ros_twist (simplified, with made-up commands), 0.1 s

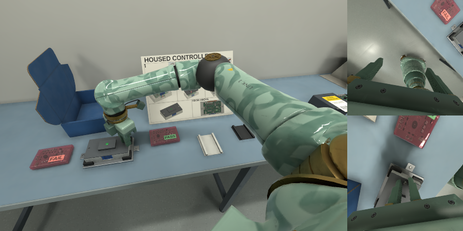R 547 -137 54, 0 0 -100, -98 -19 0, 18. L 456 242 242, 0 0 -100, 0 -100 0, 110. Base. Head -39 41. Camera 158 -52 496, 58 -47 -66, -63 -78 0

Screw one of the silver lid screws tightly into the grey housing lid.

right_twist: {linear: {x: 0.001, y: -0.004, z: 0.000}, angular: {x: -0.06, y: 0.08, z: 1.82}}
right_gripper: {position: 0.023}
left_twist: {linear: {x: 0.000, y: 0.000, z: 0.000}, angular: {x: 0.00, y: 0.00, z: 0.00}}
left_gripper: {position: 0.110}
cmd_vel: {linear: {x: 0.000, y: 0.000}, angular: {z: 0.00}}
head: {pan: 0.00, tilt: 0.00}
